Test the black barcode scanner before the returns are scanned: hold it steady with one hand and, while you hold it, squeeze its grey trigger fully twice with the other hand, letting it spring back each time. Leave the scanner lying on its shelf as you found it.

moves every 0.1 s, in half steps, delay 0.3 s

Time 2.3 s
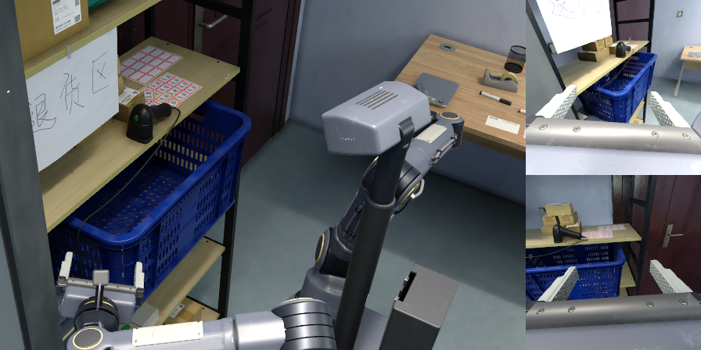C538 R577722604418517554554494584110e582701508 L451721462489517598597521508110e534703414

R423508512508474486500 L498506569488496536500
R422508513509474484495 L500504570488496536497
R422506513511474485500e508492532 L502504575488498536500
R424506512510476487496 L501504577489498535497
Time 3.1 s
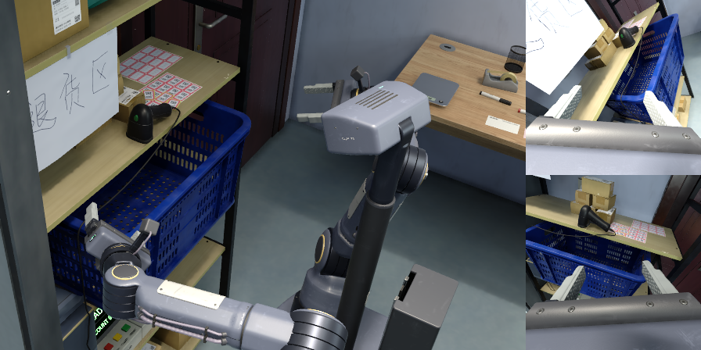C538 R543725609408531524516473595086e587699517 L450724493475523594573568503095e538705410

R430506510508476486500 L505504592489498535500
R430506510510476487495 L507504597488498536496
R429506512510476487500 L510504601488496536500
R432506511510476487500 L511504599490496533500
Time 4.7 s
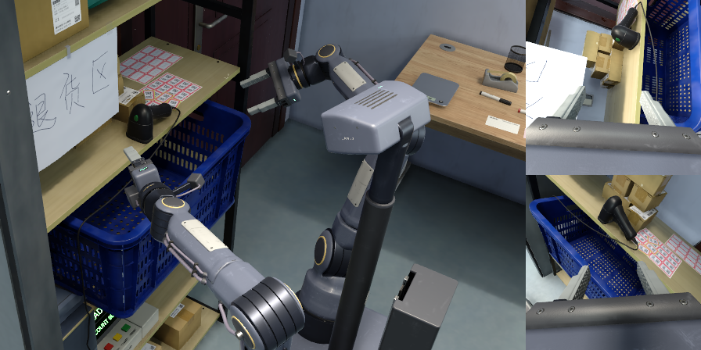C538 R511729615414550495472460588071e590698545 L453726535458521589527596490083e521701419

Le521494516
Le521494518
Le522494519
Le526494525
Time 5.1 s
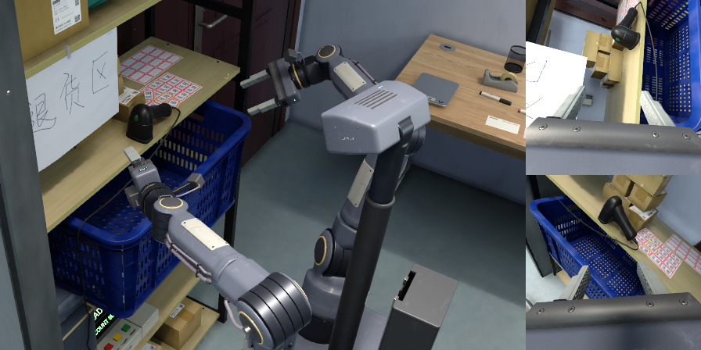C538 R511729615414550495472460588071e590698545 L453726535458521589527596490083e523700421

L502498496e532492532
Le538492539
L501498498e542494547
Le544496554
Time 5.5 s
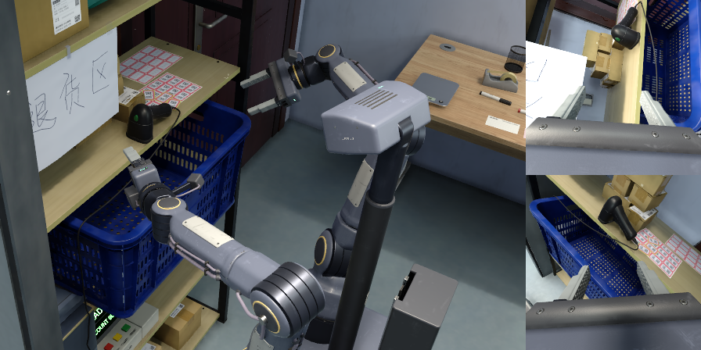C538 R511729615414550495472460588071e590698545 L453726535458521589527596490083e529698426

R484500502502494496495 L504500521499500508497e527496553
R456504507506484492500 L510500566494498519500e500496550
R433508512508476486490 L512500595490498526500e504498579
R428508514509474484500 L514502602491498529496e531508612
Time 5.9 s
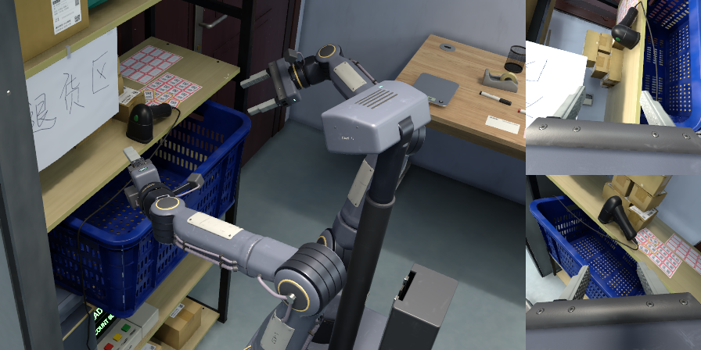C538 R510729615414550495472460587071e590698545 L453726535458521588526596490083e538697436

R426506513511474485496 L516504606491498529492
R427506511510476487500 L518504607491498529500
R442504507507482490500 L515502579493498521500e523524582
R471502500504492495500 L508500536e492502518
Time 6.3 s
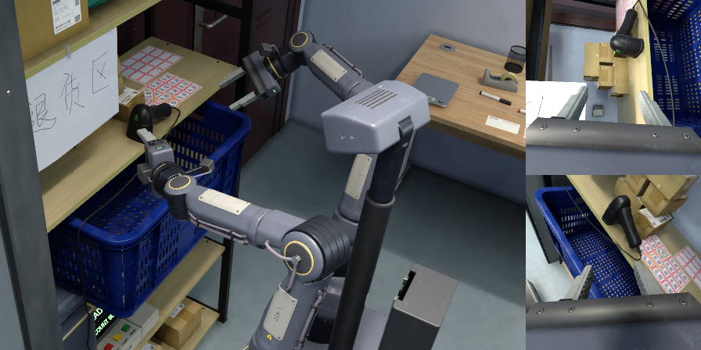C538 R496730618422560483452459578057e588701561 L456727556454518587508598484072e541697453

L503496499501500503500e478490481
R486498496503494497495 L509496515499500506497e492502508
R452506509506484492500 L514498563495500515500e514524561
R426514520508478488496 L517502600493498521497e515536585
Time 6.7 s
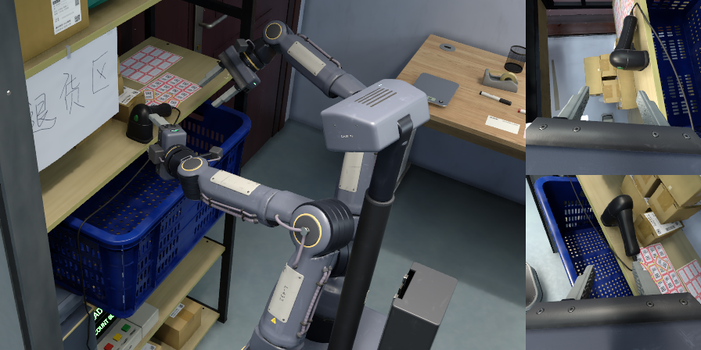C538 R486732620428565478442460571057e581706576 L458728571450516585496598480072e546701471

R418516518508478488500 L520504607493498521500e515542585
R429512508507484490500 L518502587495498517500e513542574
R445510502504492495500 L517500565498500514500e510536557
R467508501503496499500 L512498536499500508500e504522535
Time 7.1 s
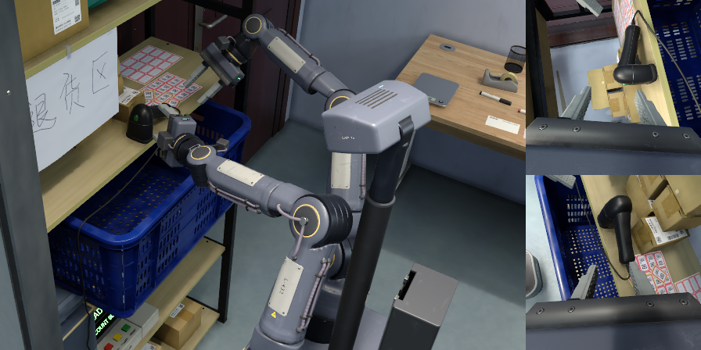C538 R475734623435571472431461561048e571713586 L461729586449513585485596476066e546705480

R489502500 L506496511e500510515
R500498496502500501500 L504496500502500501497e499504506
L502496496502500501497e499502502
hold
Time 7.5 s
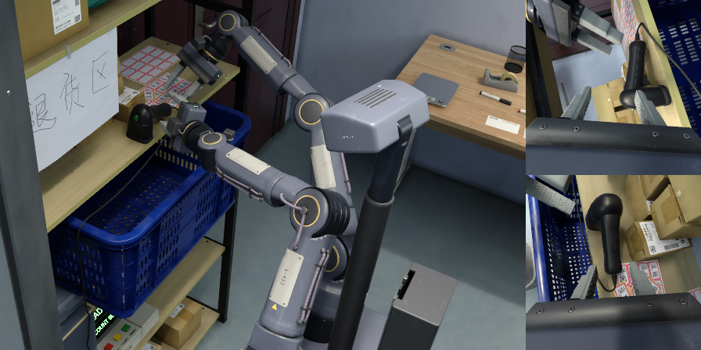C538 R464736625440574470426463555048e553721592 L464729599447511584477594473066e548712492

hold
hold
hold
hold
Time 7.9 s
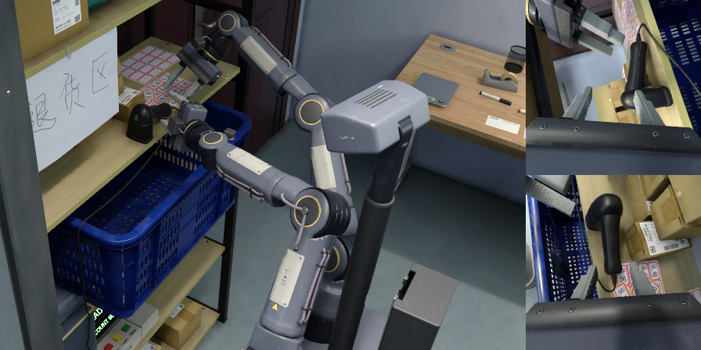C538 R464736624440574470426462555048e553721592 L464729599447510584477594474063e548712492

hold
R502496496 L502498495
R502494495 L501496492
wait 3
R490518489501500498500
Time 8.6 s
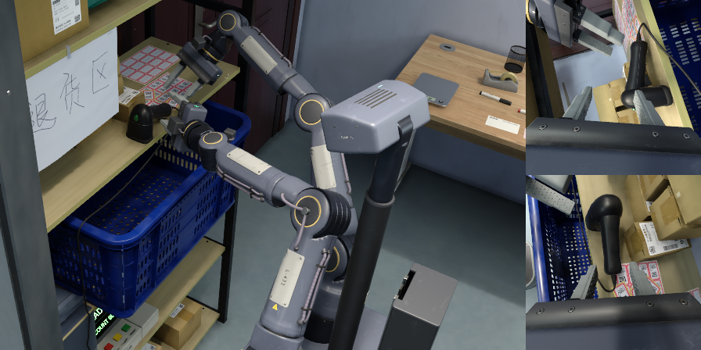C538 R464736624440574471426462555048e553721592 L464729599447510584477594474063e548712492

R476538481
R470544478499500497500
R471540481
R477532483501500498500
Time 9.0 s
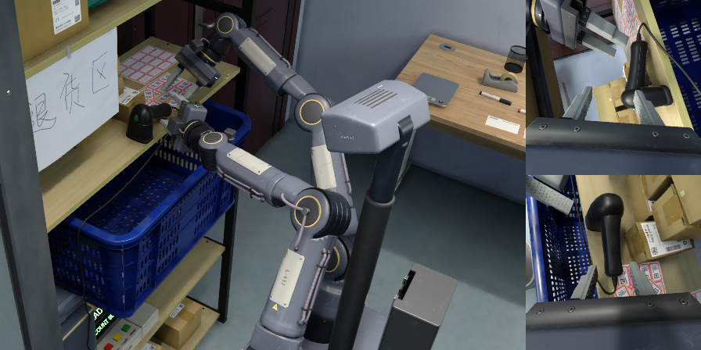C538 R462739623441575471425463555048e554721592 L464729599447510584477594474063e548712492

R485520489
R492510492
hold
hold
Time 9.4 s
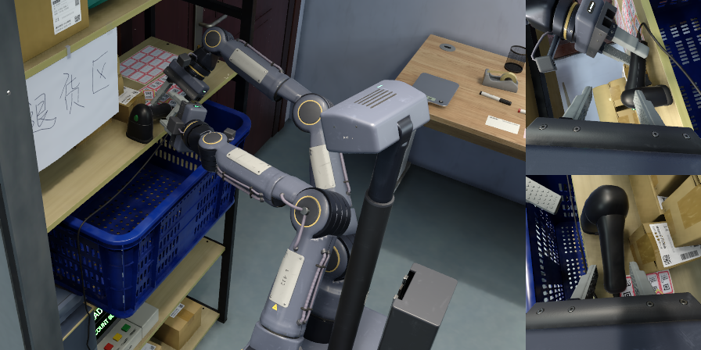C538 R457747620442576470425464555048e553721592 L464729599447510584477594474063e548712492

R503496497500500500460
R502496496500500500460
R502498496500500500460
hold
R501498498502500501460
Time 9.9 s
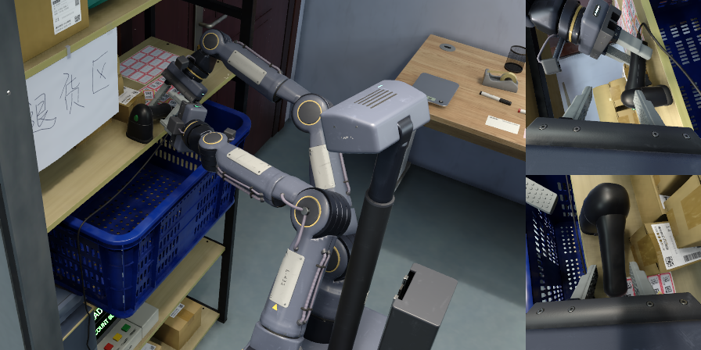C538 R456748620442576470425464555048e552721592 L464729599447510584477594474063e548712492

hold
hold
hold
hold
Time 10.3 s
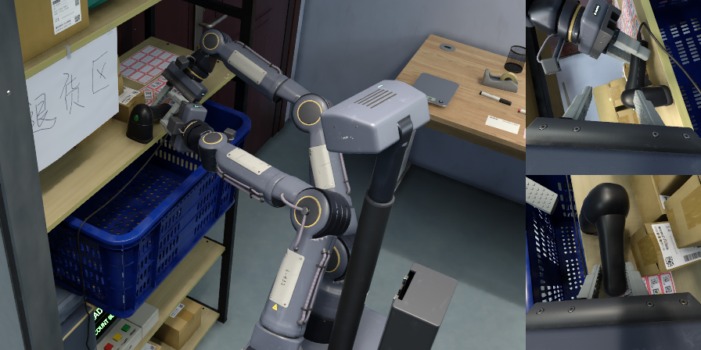C538 R456748620442576470425464555035e552721592 L464729599447510584477594474063e548712492

R502498496500500500500
hold
hold
R504470495
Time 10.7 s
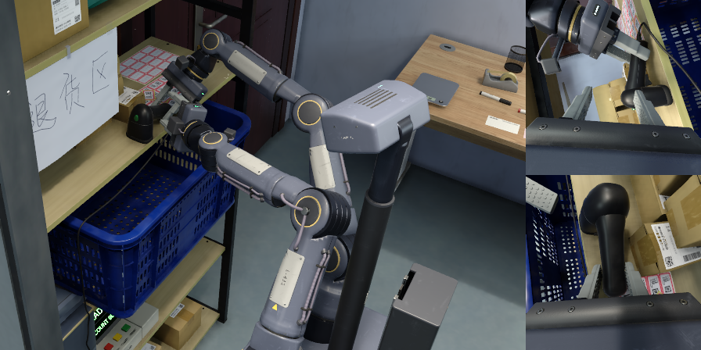C538 R456748620442576471425464555035e552721592 L464729599447510584477594474063e548712492

R508444492
R511438490
R511448490 L502498496
R508468492
R504486495
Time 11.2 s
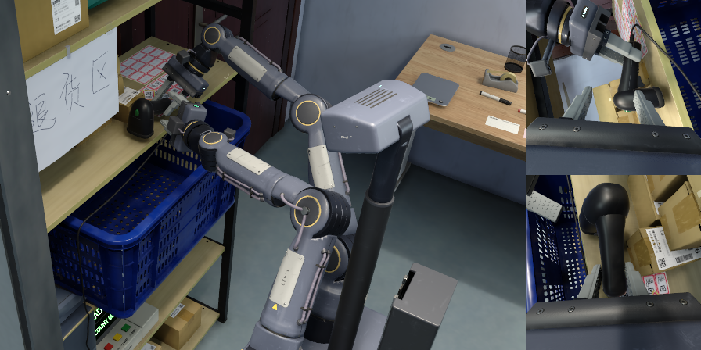C538 R457742619442576471425464555035e551721591 L464729599447510584477594474063e548712492

hold
hold
hold
L492500512499488502500
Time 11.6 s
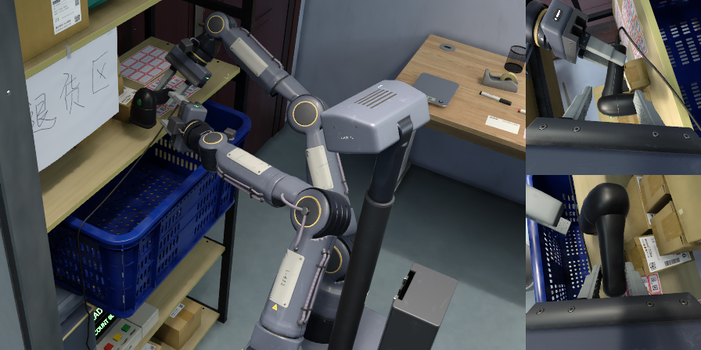C538 R458736618442576471425464555035e549721590 L464729599447510584477594474063e548712492

L483504528499478502500
L477508536499476502500
L473506536499476502500
L470506537497482501500
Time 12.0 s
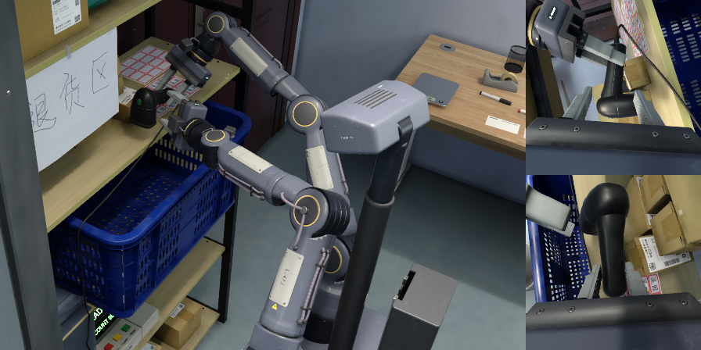C538 R458735618442576471425464555035e549721590 L463729601442510581478593472063e548713493

L470504533500488500500
L474502524500492500500
R502498496 L483502514
L491500505
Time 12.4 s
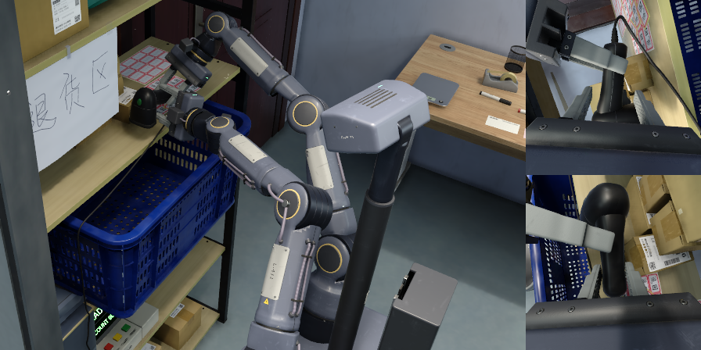C538 R458736619442576471425464555035e549721590 L457731610430511571482593468063e541717501

hold
hold
hold
L500498496502500501473
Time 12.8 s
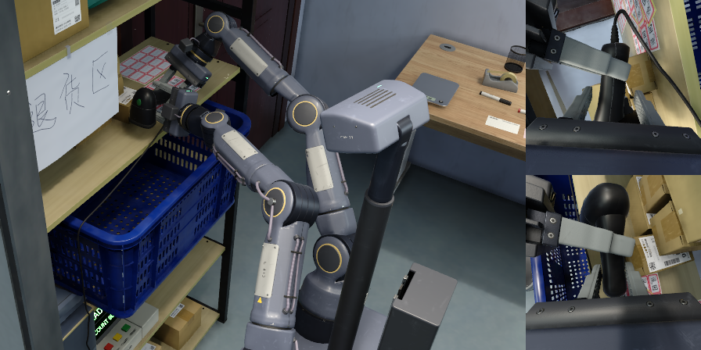C538 R458736618442576471425464555035e549721590 L453732613428511569483593467063e535720505

hold
hold
hold
L503496497
hold
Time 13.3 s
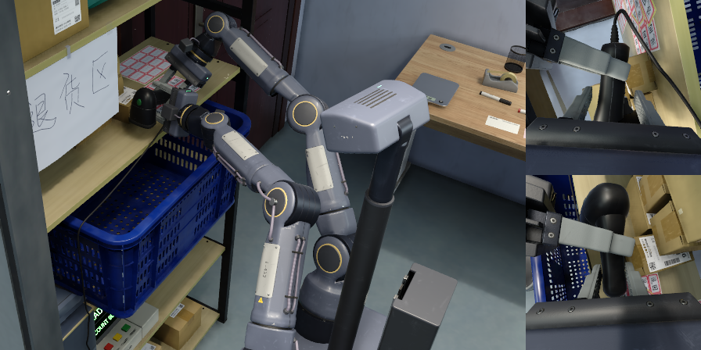C538 R458736619442576471425464555035e549721590 L453732613428511569482593468061e536720505

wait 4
L503496497
hold
hold
hold
L503498497500500500519
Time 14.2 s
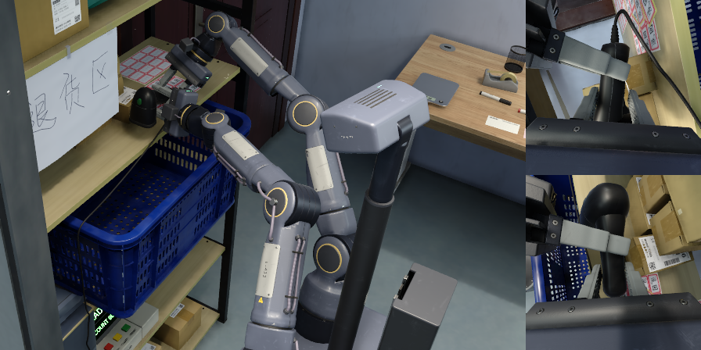C538 R458735619442575470425464555035e549721590 L453732613428511569483593468045e536720505

hold
hold
hold
hold
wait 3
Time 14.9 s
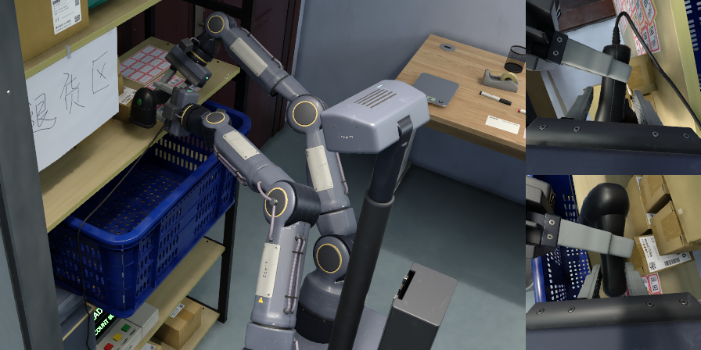C538 R458736618442576470425464555035e549721590 L454731614428511569483593468064e536720505

L500498496
hold
L498498495
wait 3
L502498496500500500472
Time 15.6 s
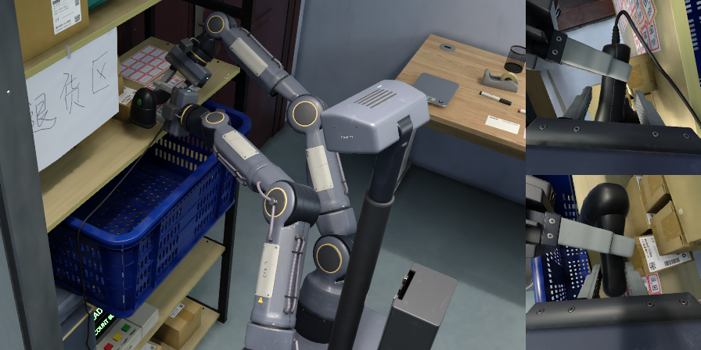C538 R458736618442576471425464555035e549721590 L453732613428511569483593468064e536720505

hold
hold
hold
hold
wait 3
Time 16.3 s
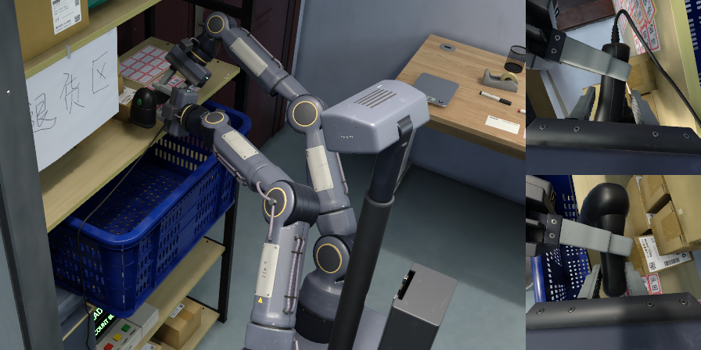C538 R458735619442576471425464555035e549721590 L453732613428511569483593468046e535720505

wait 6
L502496496499500502520
hold
hold
L502498496500502500500
hold
hold
L517498481
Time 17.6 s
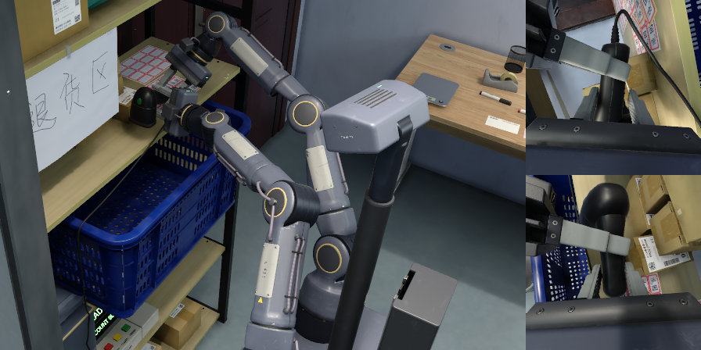C538 R458735619441575470425464555035e549721590 L453732613428511569483593468045e535720505

L543492451500504500500
L550490448
L527494468500502500500e522484475
Le486486487
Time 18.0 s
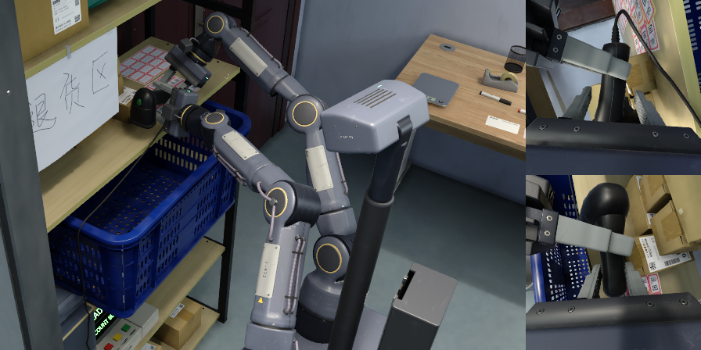C538 R458736619442576471425464555035e549721590 L454732612429511569483593468065e537719504

Le472484490
Le471484487
Le469484486
L502498495500500500515e463484484
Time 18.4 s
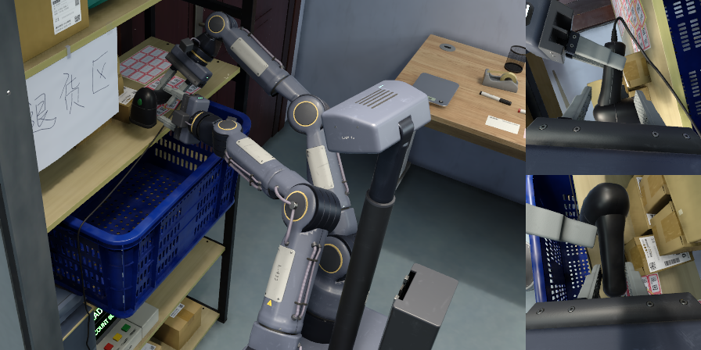C538 R458736618442576471425464555035e549721590 L460730606430511571482593468065e543715498

L512494479500504500500e486480472
L528492456502512501500e528478458
L540490439502518501533e552480451
R502506496 L531494444498516499500e520472445
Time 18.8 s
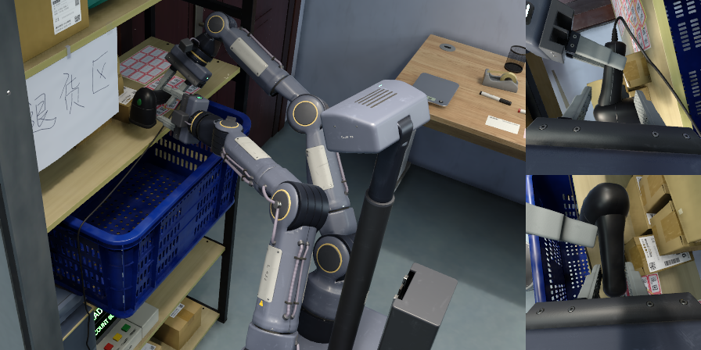C538 R458736618442576471425464555035e549721590 L460730606430511571482593468065e537711495

R496518500 L518498453499516497500e465462436
R493522501 L512498459501516498500e436460428
R494522499 L514494463500516500513e437470430
R496530498 L518490460499520502500e432474426
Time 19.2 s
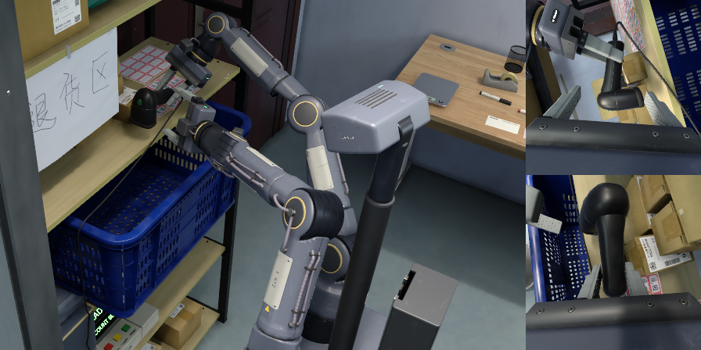C538 R458736618442576471425464555035e549721590 L467729595438511578478593470098e543706484

R498538499 L516492459499522502500e435482430
R498534499 L509494471500516500500e455490454
R498520499 L505496489e482498486
R501510498 L503498497e496500500
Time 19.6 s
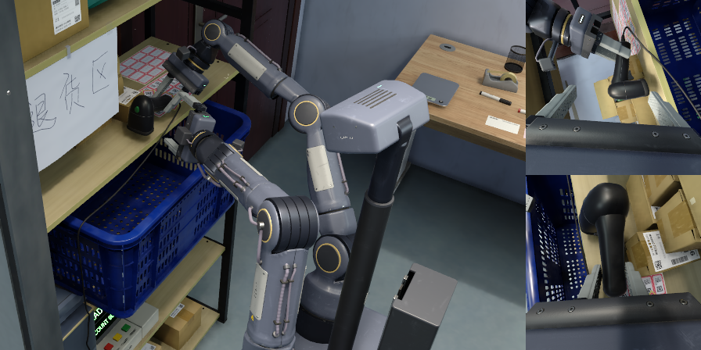C538 R456743619442576471425464555035e551721591 L470728587449511585475593473110e528698467

hold
hold
R502498496500500500500
hold
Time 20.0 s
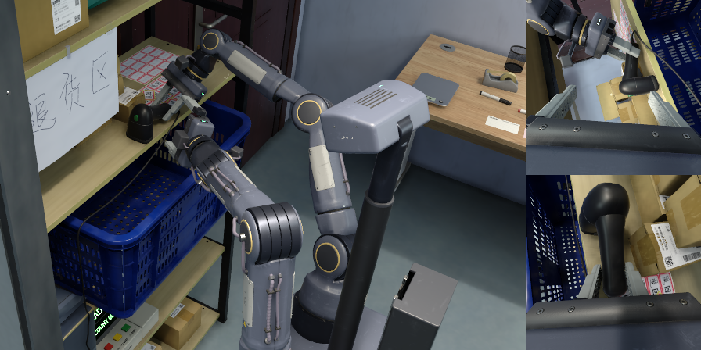C538 R456748620442576471425464555035e552721592 L471728584455511589473593475110e523697461

hold
R502500496500500500512
hold
hold
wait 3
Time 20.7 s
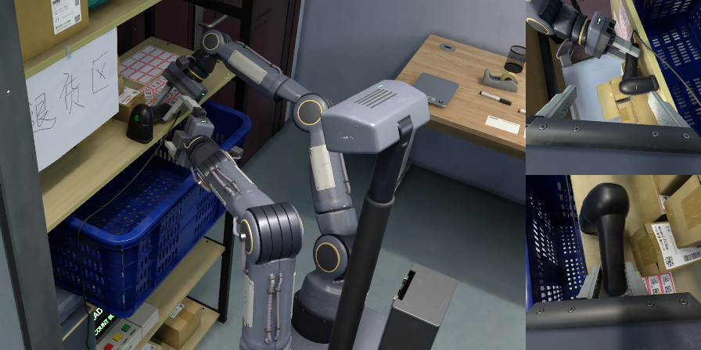C538 R456748619442576470425464555040e553721592 L471728584455511589473593475110e523697461

R511484500
R534462508
R555446509500500500522e527490499
R567442506e537486497
R570450500500500500540
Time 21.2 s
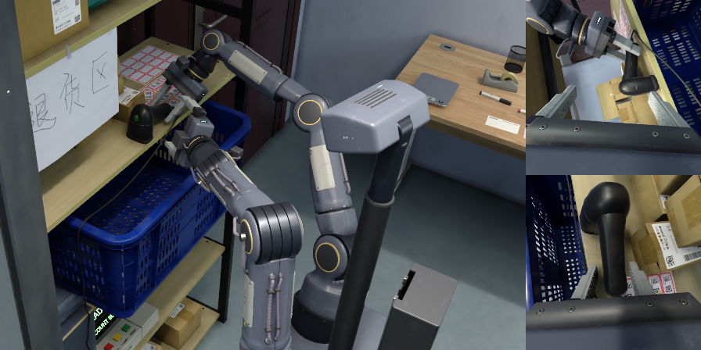C538 R457747620442576470425464555047e553721592 L471728584455511589473593475110e523697461

R570456494500500500540
R570460490500500500540
R563468486500500500540
R544478489500500500536
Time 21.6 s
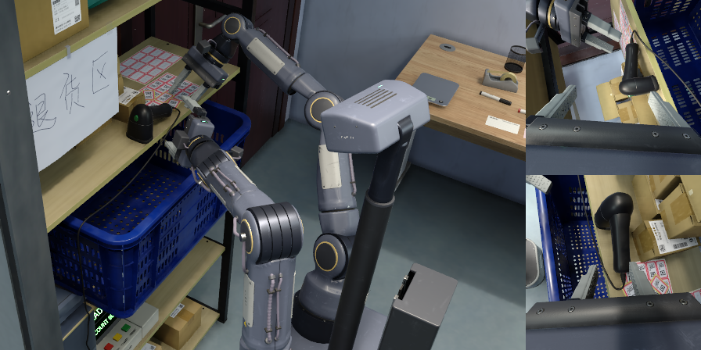C538 R470736622441575470425464555047e561717590 L471728584455511589473593475110e523697461

R522490495
R506498496
hold
hold
